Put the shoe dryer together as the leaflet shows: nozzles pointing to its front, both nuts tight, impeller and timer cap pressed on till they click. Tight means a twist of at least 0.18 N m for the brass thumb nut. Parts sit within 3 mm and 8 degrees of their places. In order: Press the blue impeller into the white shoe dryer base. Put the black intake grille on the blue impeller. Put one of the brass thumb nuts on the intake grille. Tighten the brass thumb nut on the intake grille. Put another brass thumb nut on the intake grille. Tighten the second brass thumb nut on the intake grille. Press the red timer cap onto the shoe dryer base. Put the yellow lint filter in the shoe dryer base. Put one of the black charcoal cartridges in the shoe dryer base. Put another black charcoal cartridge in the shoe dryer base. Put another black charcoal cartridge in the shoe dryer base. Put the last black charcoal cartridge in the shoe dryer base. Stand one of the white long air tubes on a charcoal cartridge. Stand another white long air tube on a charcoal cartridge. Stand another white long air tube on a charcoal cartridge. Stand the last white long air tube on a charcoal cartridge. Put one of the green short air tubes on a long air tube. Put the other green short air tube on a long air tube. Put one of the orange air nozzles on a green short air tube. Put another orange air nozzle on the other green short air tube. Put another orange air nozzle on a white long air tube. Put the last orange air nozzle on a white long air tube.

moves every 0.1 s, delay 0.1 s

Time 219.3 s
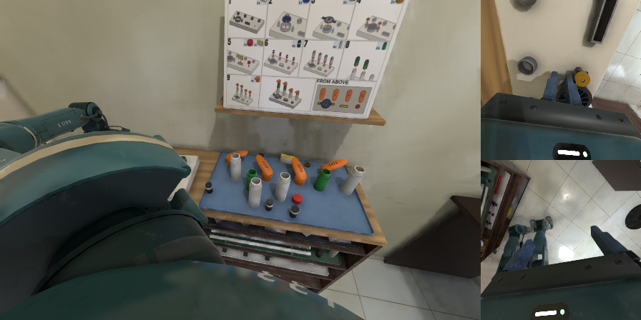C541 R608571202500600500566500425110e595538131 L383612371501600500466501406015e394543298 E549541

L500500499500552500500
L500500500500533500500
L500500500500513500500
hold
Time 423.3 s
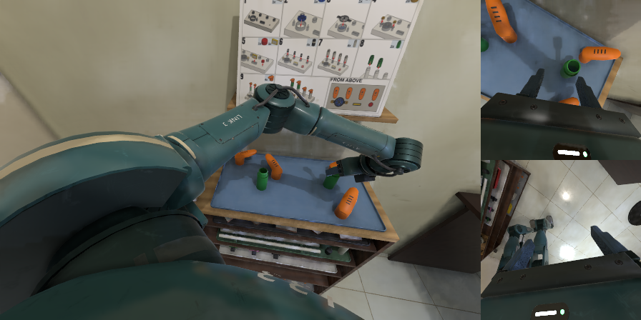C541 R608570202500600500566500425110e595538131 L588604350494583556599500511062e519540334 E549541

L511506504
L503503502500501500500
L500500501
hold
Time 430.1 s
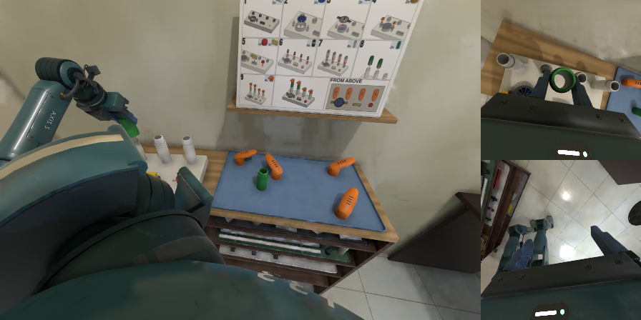C541 R608571202500600500566500425110e595538131 L399570383503582557600499497040e395565288 E549541

L447502512500501500500e500492512
L448505512
L452508511501501501500
L464510509
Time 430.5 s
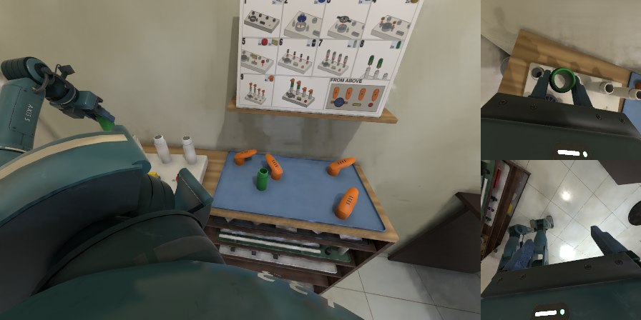C541 R608571202500600500566500425110e595538131 L379571387504582557600498495040e395562292 E549541

L476510506
L489506503
hold
L500500501
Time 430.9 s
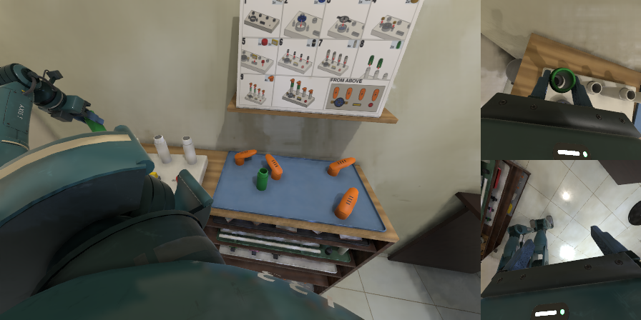C541 R608571202500600500566500425110e595538131 L368575390504582557600499494040e395559295 E549541

hold
hold
hold
L501502501
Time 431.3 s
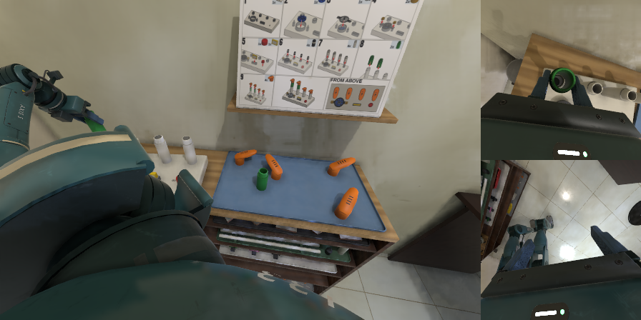C541 R608571202500600500566500425110e595538131 L368575390504582557600500495040e395559295 E549541

L501505501
L500508501
L500509500
L500509500
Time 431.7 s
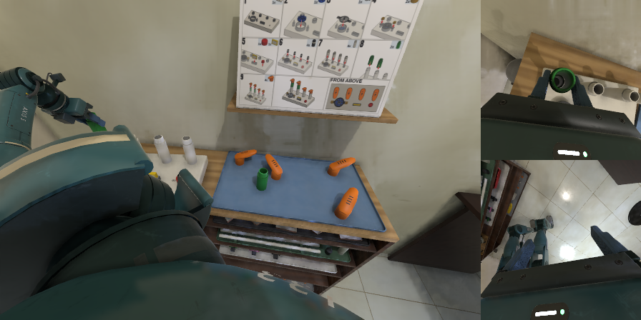C541 R608571202500600500566500425110e595538131 L368578390504582557600499494040e395560295 E549541

L500509500e502507501
L500509500
L500507500
hold
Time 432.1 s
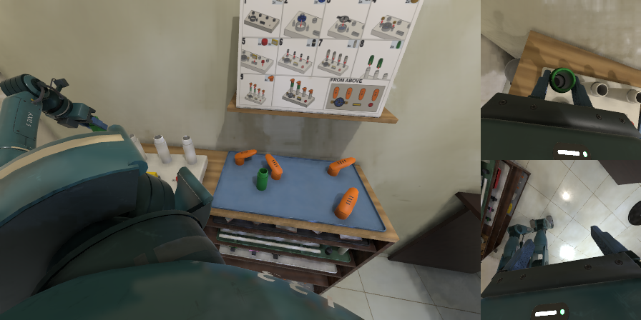C541 R608571202500600500566500425110e595538131 L368582390504582557600499495040e396563295 E549541

L500501500
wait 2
L500501500500500500515
L500500499
hold
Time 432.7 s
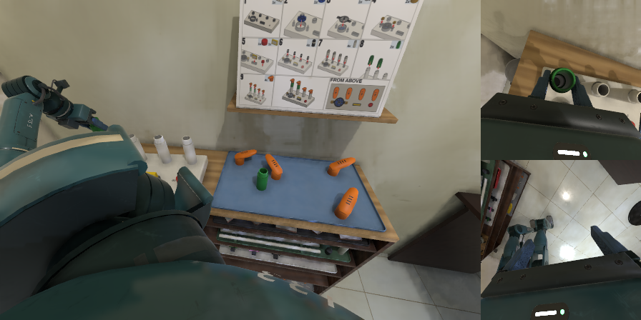C541 R608571202500600500566500425110e595538131 L368582390503582557600500495043e396563295 E549541

hold
hold
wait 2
L500490497
L500479494
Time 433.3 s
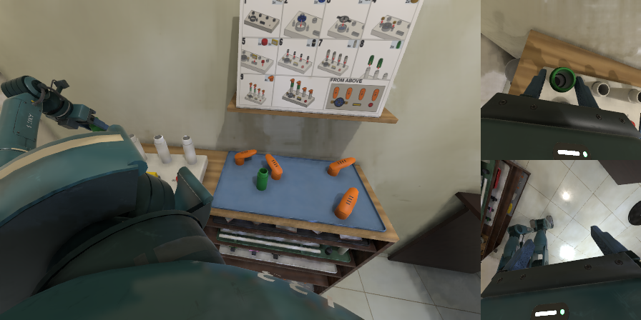C541 R608571202500600500566500425110e595538131 L368582390503582557600500495055e396563294 E549541

L499470491
L500468489
L505472489e497492498
L513479489499500500507e498497496
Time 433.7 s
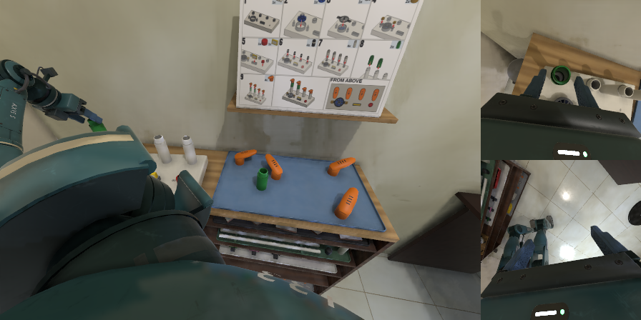C541 R608571202500600500566500425110e595538131 L368569386503582557600500494055e394558293 E549541

L527487489498500500500e499503492
L541494488497500500500e499507489
L550501489496501500500e501511490
L555507490496501500500
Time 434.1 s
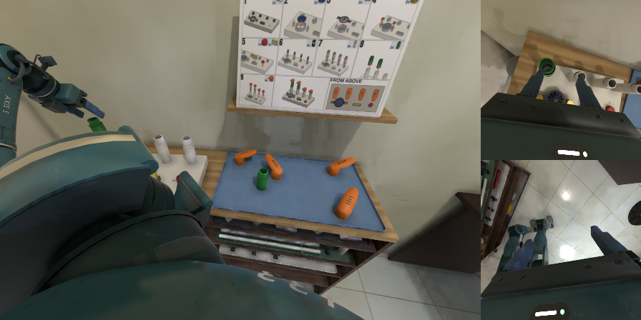C541 R608571202500600500566500425110e595538131 L381564381503583555600500494062e394560289 E549541

L557510491496501500500
L556512491496501499500
L557513490497502499500e502508498
L556514490497502499500e503508502
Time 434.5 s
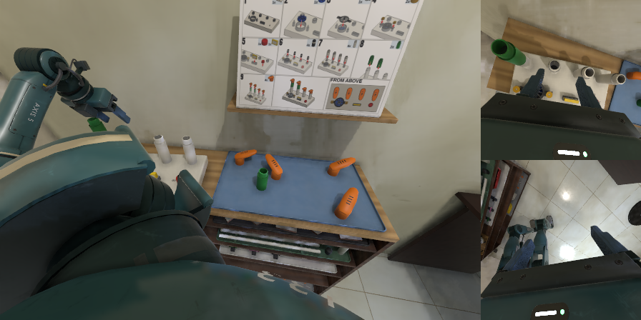C541 R608571202500600500566500425110e595538131 L402568378503586551600500493062e394562287 E549541

L556514490e503505505
L556514489498501500500e502501507
L556513489498501500500e502499511
L555513489497502500500e502497515
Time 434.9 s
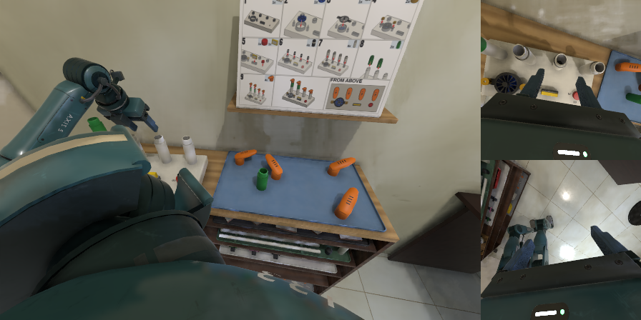C541 R608571202500600500566500425110e595538131 L428574373504588548600500492062e395564289 E549541

L555514489e503495519
L555514488498501499500e505493524
L556513488497501499500e505491529
L555513488497502500500e508486535
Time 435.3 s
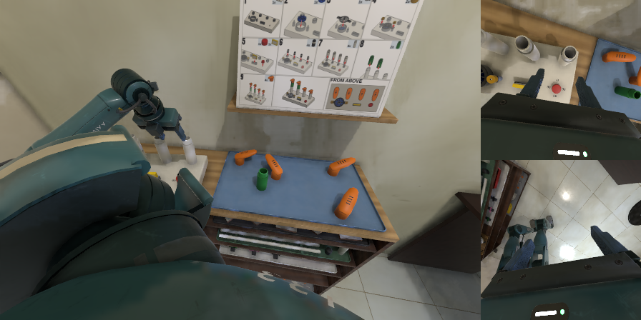C541 R608571202500600500566500425110e595538131 L451580368505589545600499490062e397561299 E549541

L555514488e512483539
L554514488498501500500e516481542
L555513487e521476546
L554513487499501499500e527474547
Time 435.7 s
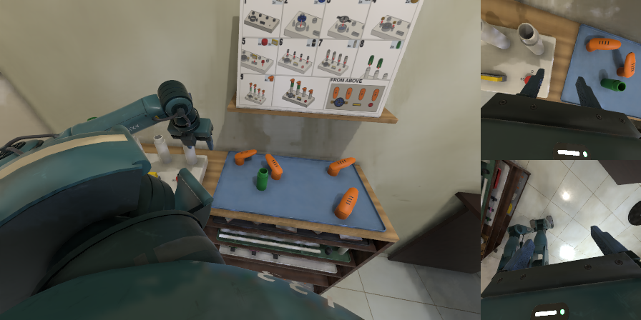C541 R608571202500600500566500425110e595538131 L471586363505591542599500489062e401556312 E549541

L554515485499502499500
L554516485
L553517485499502500500
L553518487
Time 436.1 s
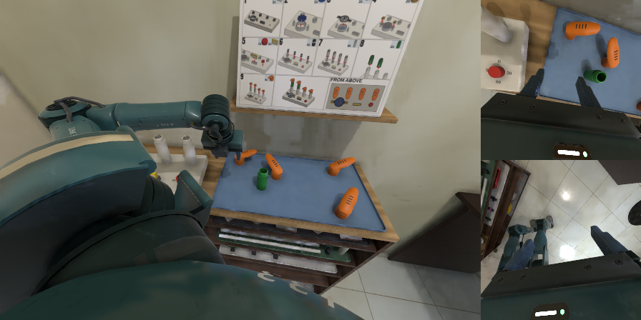C541 R608570202500600500566500425110e595538131 L494592357506591541599499487062e415543332 E549541

L551519490499502499500e561475533
L548520494499502499500e556481526
L537518499
L524516501499501500500
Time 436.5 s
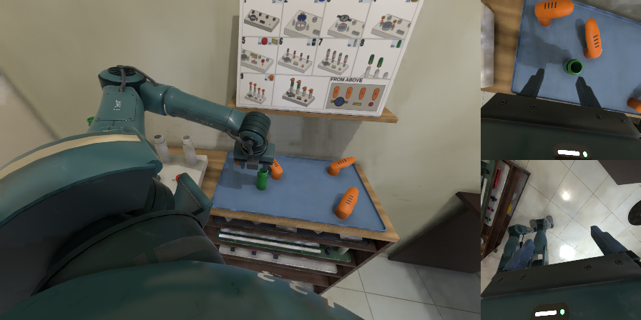C541 R608570202500600500566500425110e595538131 L515600353507592540599499484062e440533347 E549541

L511509502
hold
hold
hold
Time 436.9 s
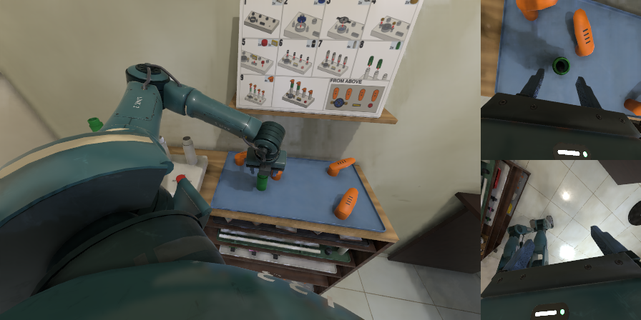C541 R608571202500600500566500425110e595538131 L522605353507592539599500484062e448533350 E549541

hold
hold
L501510505
L501520510499500500500
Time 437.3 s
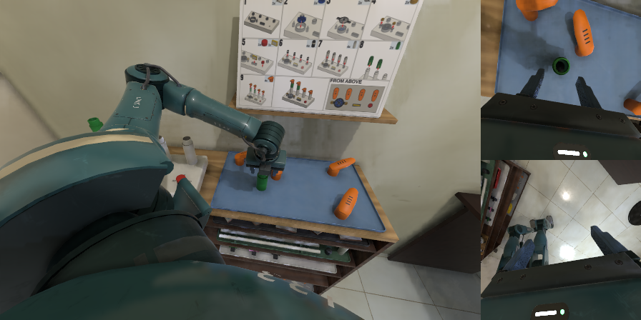C541 R608571202500600500566500425110e595538131 L522606354507592539599499484062e448533350 E549541

L501525511
L502522510
L502519508
L501516507
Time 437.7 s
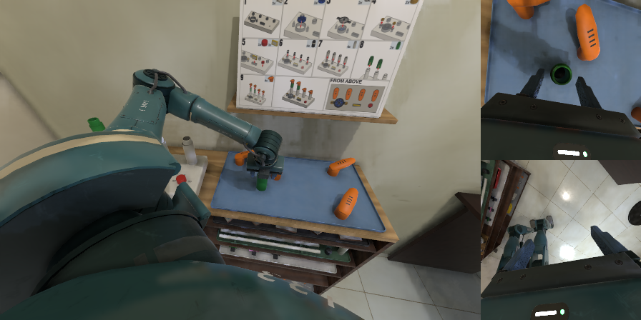C541 R608571202500600500566500425110e595538131 L523616358507592538599499484062e450536351 E549541

L500512505
L500510504e503499501
hold
hold
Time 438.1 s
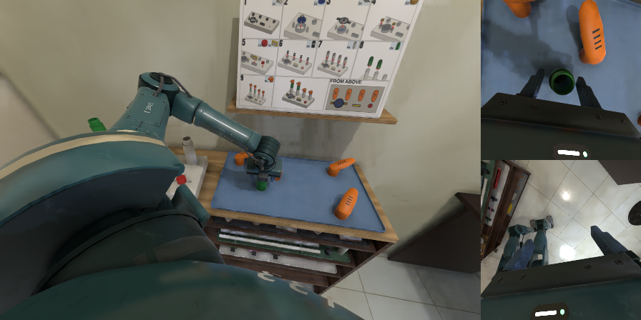C541 R608571202500600500566500425110e595538131 L523620359507592538599499484062e451538351 E549541

L500500500
L500500500500500500472
hold
hold
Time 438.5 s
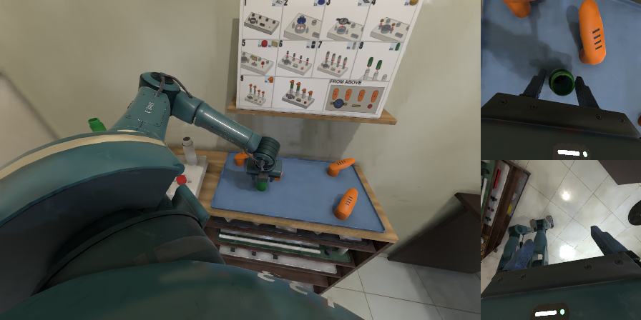C541 R608572202500600500566500425110e595538131 L523620359507592538599499484047e452537351 E549541

hold
hold
hold
hold
L500500500500500500490
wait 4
L498493500
L494486499
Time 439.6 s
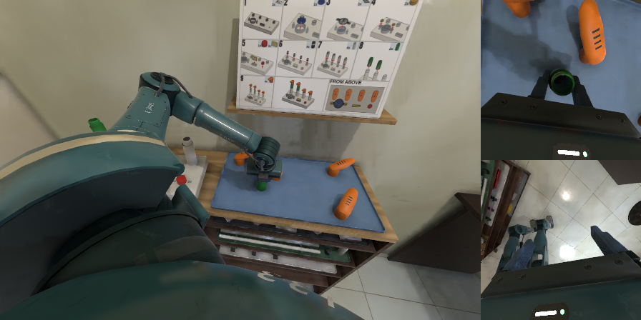C541 R608572202500600500566500425110e595538131 L523620359507592538599499484040e451537351 E549541

L484483496501499499500
L472483493e463506489
L459482493502498500500e450510481
L450482495
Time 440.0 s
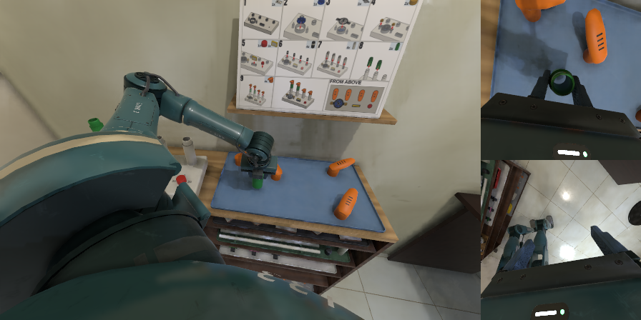C541 R608572202500600500566500425110e594538131 L516614358508592539599498484040e442537349 E549541

L448481497501498500500
L448479501
L449478505500498501500
L449477509
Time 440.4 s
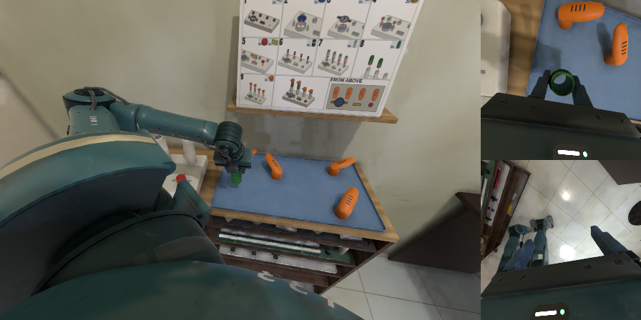C541 R608571202500600500566500425110e595538131 L493603357507591541599498487040e412544329 E549541

L450477511499498501500
L450476512e471519452
L451476512e479520456
L452476512499499500500
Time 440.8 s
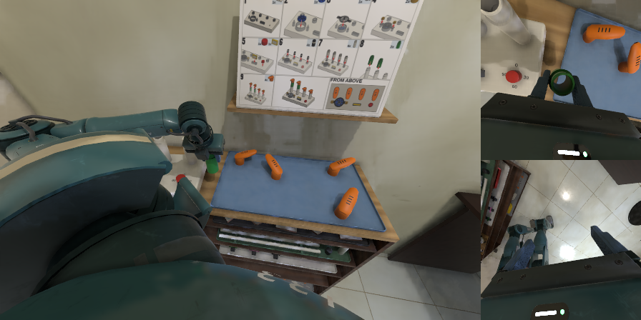C541 R608571202500600500566500425110e595538131 L472593362506591540599499489040e399552308 E549541

L451476512
L451476512
L451476512500499501500e493506476
L451476513500498501500e497505485
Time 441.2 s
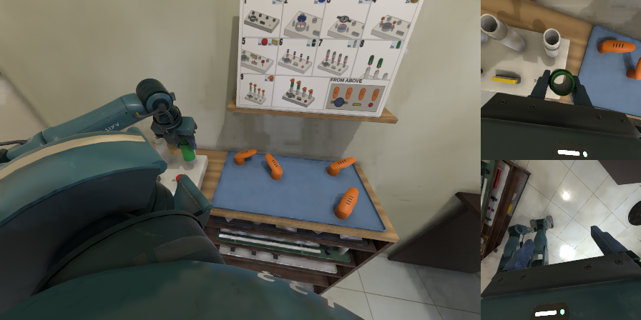C541 R608571202500600500566500425110e595538131 L451583367505592539599499490040e394555296 E549541

L451477514e498503489
L451479515500499500500e498501492
L449482517500499500500e499498497
L449487519e499497500
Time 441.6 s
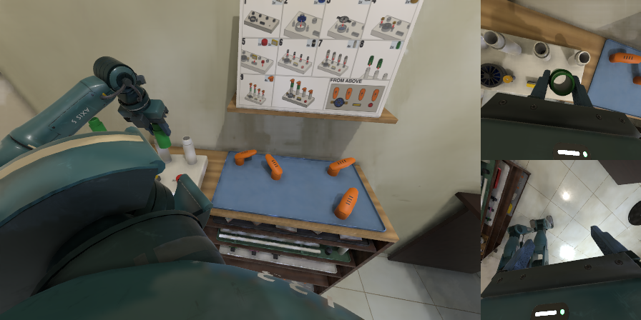C541 R608571202500600500566500425110e595538131 L430574373505592539600498491040e394556292 E549541

L450493521500499501500e500495504
L450498522500498501500e500495504
L451504523e501495507
L455508522e502497510
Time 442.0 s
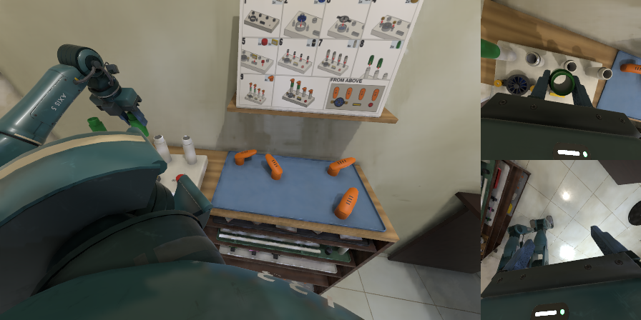C541 R608571202500600500566500425110e595538131 L412571380504592539600499493040e394554293 E549541

L466511517
L478511511500499501500
L489507506
hold
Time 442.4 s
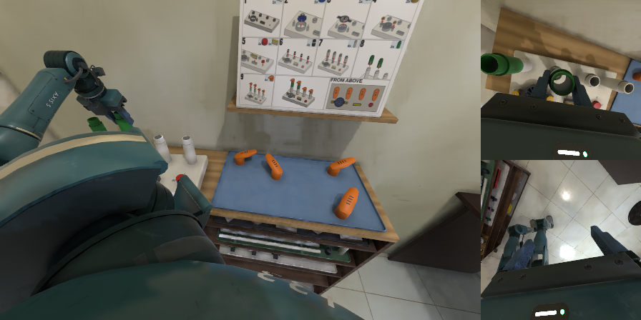C541 R608571202500600500566500425110e595538131 L396575388503592539600499494040e394553297 E549541

hold
hold
L500502500501500500500
L500503501
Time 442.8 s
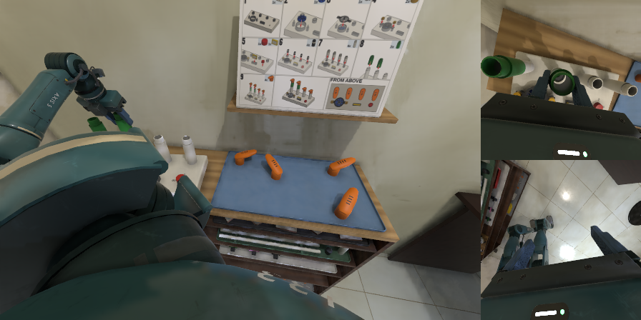C541 R608571202500600500566500425110e595538131 L396575388503592539600499494040e394554296 E549541

L500506501
L500508500
L500509500
L500509500
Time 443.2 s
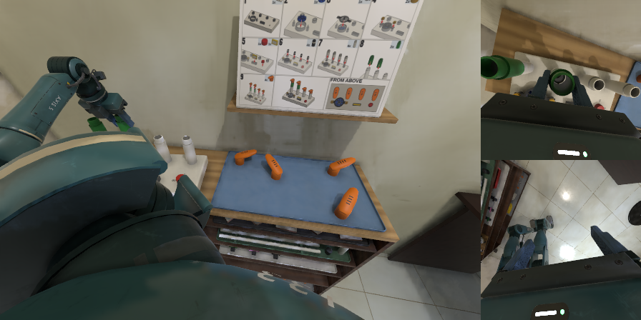C541 R608571202500600500566500425110e595538131 L396578388503592540600499494040e394554296 E549541

L500509500
L500509500
L500506500
L500503500
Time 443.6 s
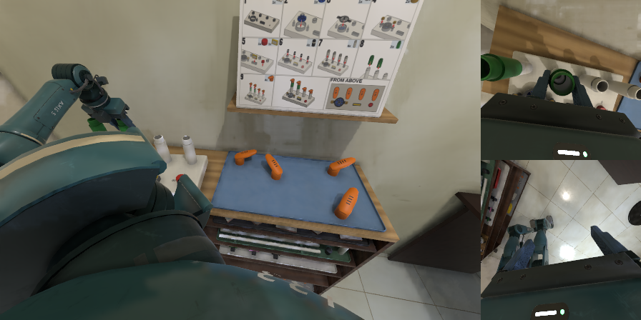C541 R608571202500600500566500425110e595538131 L396582388503592540600499494040e394555295 E549541

L500501500
hold
hold
L500501500500500500515
L500501500500500500514
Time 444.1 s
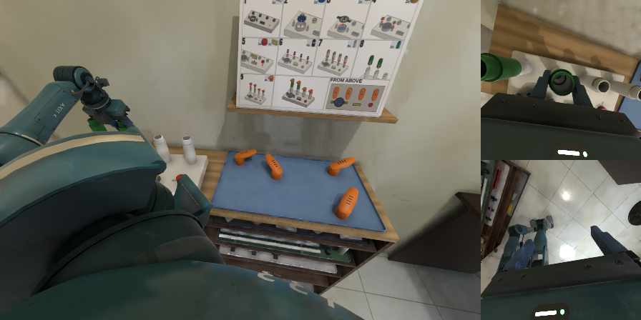C541 R608571202500600500566500425110e595538131 L396582388503592540600499494042e394555295 E549541

L500500500
hold
hold
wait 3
L500490498
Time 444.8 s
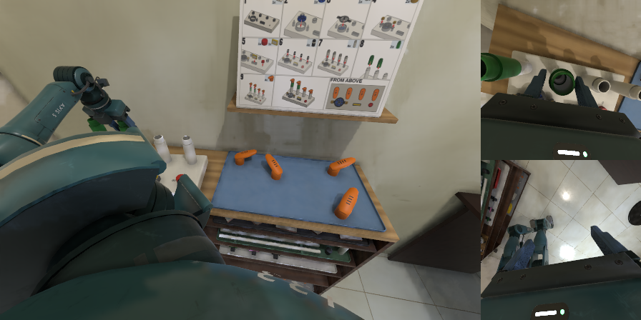C541 R608571202500600500566500425110e595538131 L396582388503592540600499494054e394555295 E549541

L500479496e500497502
L500470494e500495503
L500467493e499491502
L504472491e499492502
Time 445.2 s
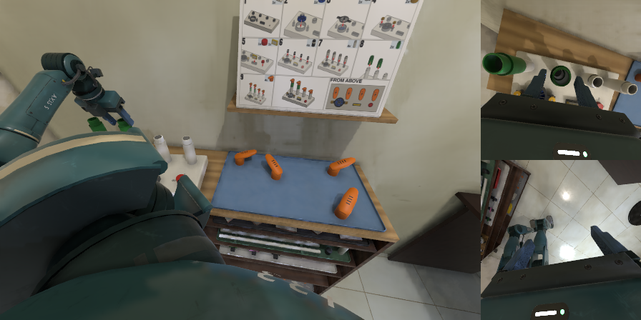C541 R608571202500600500566500425110e595538131 L396573386503592540600499494054e394554295 E549541

L512479489499501500507e499495500
L526487485498502500500e499499497
L538493481497504500500
L547499479496505500500e497493492
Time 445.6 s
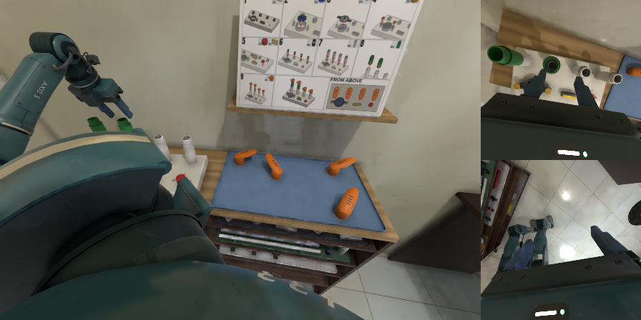C541 R608571202500600500566500425110e595538131 L406565380504592538600499491054e393552294 E549541

L550505479496505500500e497490493
L553509479496505500500e499495498
L553511480496505500500e501500504
L554512481495505500500e502499510
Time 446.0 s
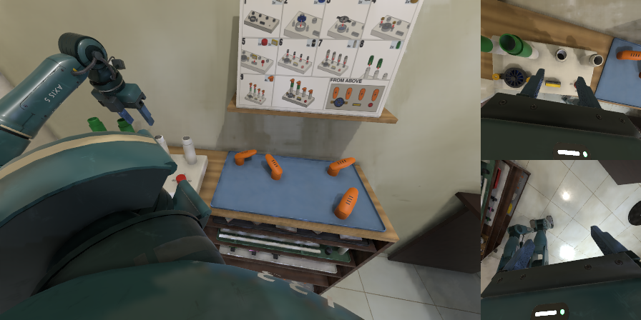C541 R608571202500600500566500425110e595538131 L424567372505594533599500485061e393549292 E549541

L553513481495505501500e503498514
L554513481496506501500e505497518
L554513481496506500500e507495522
L553513482496505500500e508493525
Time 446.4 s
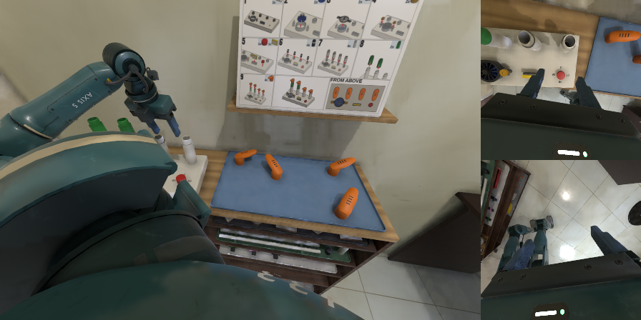C541 R608571202500600500566500425110e595538131 L446573364506596527597500477061e394549298 E549541

L553514481496505500500e511492529
L552514481496505501500e515492534
L552513481496505501500
L553513482496506501500
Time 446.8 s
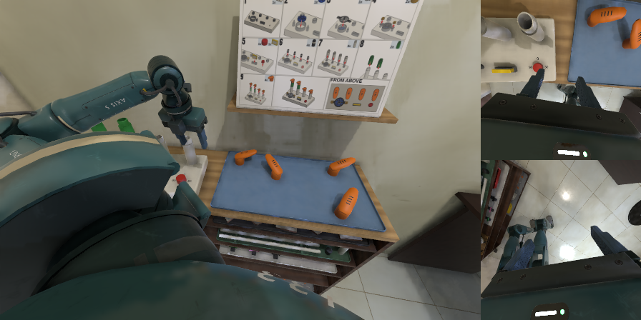C541 R608571202500600500566500425110e595538131 L469579356506598521596500470061e399545310 E549541

L552513482496506501500
L552513482497505500500
L552513482497505500500
L553513482496505501500
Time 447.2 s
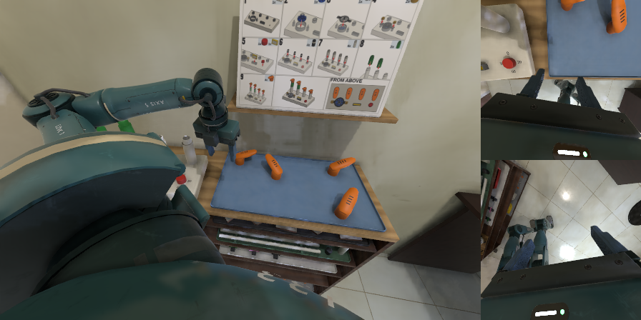C541 R608571202500600500566500425110e595538131 L493585347506599515593500462061e415540333 E549541

L552513483496505501500
L553513483496505501500
L552513483497505501500e557496527
L552513484497505502500e560496523
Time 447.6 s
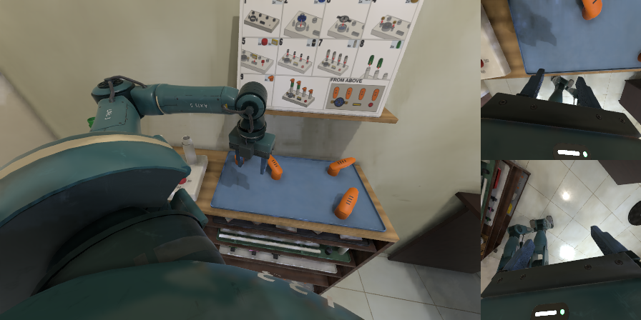C541 R608571202500600500566500425110e595538131 L513590340505599509590499456061e432539344 E549541

L553513485496506502500e560498518
L553514486496506502500e559502512
L554514487496505501500e559504507
L553514488496505502500e558504501
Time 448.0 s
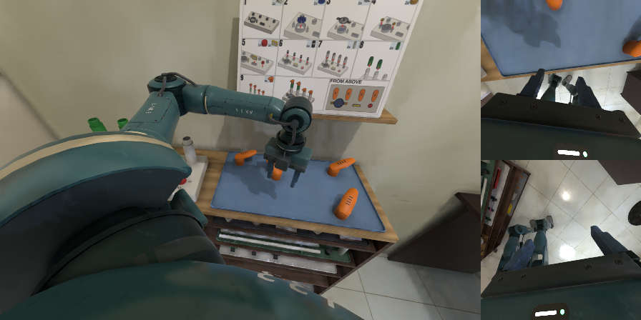C541 R608571202500600500566500425110e595538131 L538597333501600502586500449061e464539353 E549541

L553512489496505502500e557504498
L554512491496505502500
L555512493495505502500
L555513495495505502500
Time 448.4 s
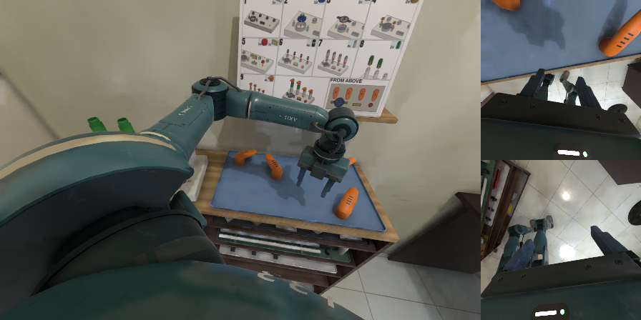C541 R608571202500600500566500425110e595538131 L557601329498600497583500444061e483540352 E549541

L555512497496505502500
L552513499496505502500
L548513500496504502500
L536514500497503502500
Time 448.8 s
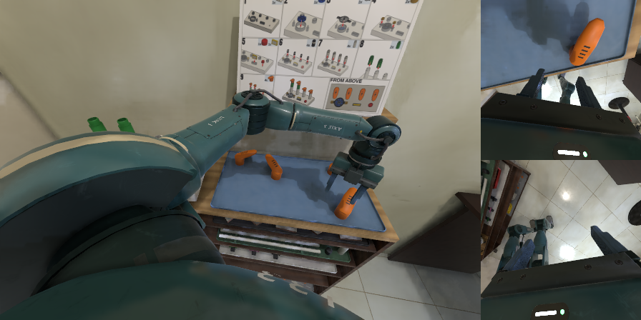C541 R608571202500600500566500425110e595538131 L582607328493599489578499437061e511546339 E549541

L524512501499502501500
L511508502500501500500
hold
hold
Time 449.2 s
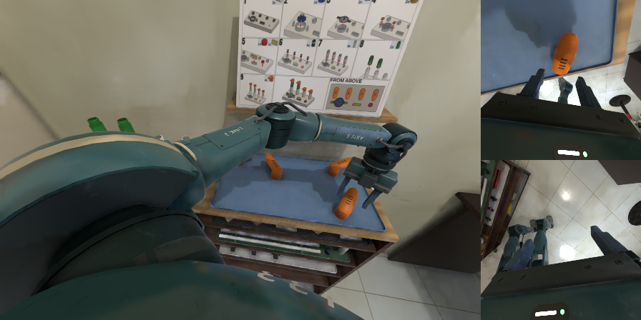C541 R608571202500600500566500425110e595538131 L589611328491599488577499436061e519548333 E549541

hold
hold
hold
L500510500
L500521499
